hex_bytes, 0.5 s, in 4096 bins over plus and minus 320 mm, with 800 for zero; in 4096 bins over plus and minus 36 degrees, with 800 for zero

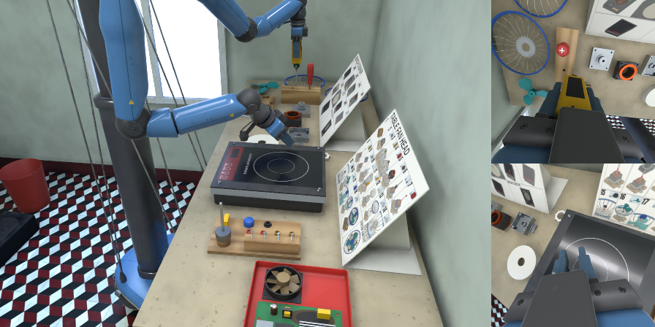R 121 583 1069, 55 76 35, 43 10 -90, 22. L 225 490 1729, 3 100 0, -22 0 -98, 46. Base. Camera 742, -1 53 85, 100 3 0

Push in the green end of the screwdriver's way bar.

A817009AD83FCEB408FFF914B2F8378169009A3A36800800800
